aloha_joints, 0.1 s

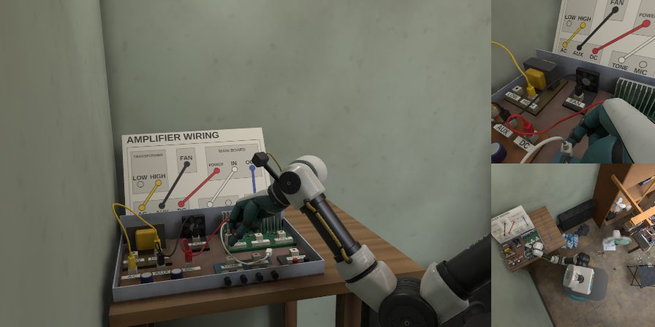R joints 48 -7 104 -3 -92 49, 656 -159 79, 32 52 -79, 82 -57 -4, 0, tips 15 37 124, 18 59 125, 7 45 63, -10 43 56, -22 42 51. Torso joints 188. Base. Camera 212 558 440, 48 -85 -22, -87 -49 -2
[0.832, -0.123, 1.816, -0.051, -1.603, 0.849, 0.00, 0.015, 0.037, 0.124, 0.018, 0.059, 0.125, 0.007, 0.045, 0.063, -0.010, 0.043, 0.056, -0.022, 0.042, 0.051, 0.188, 0.000, 0.000, 0.000]

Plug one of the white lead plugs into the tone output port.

[0.833, -0.121, 1.816, -0.050, -1.603, 0.849, 0.00, 0.021, 0.061, 0.114, 0.020, 0.035, 0.114, 0.007, 0.044, 0.064, -0.010, 0.043, 0.056, -0.021, 0.041, 0.051, 0.188, 0.000, 0.000, 0.000]
